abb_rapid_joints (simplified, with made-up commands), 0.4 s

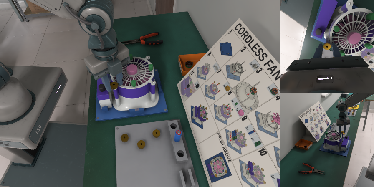R joints 18 11 24 117 -6 53 -124, 465 25 123, 0 0 -100, 72 69 0, 31. Torso joints 366. Camera 605 -335 542, -10 61 -78, 99 10 -5
MoveAbsJ [18.3,10.8,24.3,116.9,-5.8,53.3,-124.4], v10, fine, tool0;
g_MoveTo 31.1;
Set_torso [365.6];

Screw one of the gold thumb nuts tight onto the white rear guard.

MoveAbsJ [22.1,11.1,28.5,116.9,-6.9,53.4,-146.1], v50, fine, tool0;
g_MoveTo 0.1;
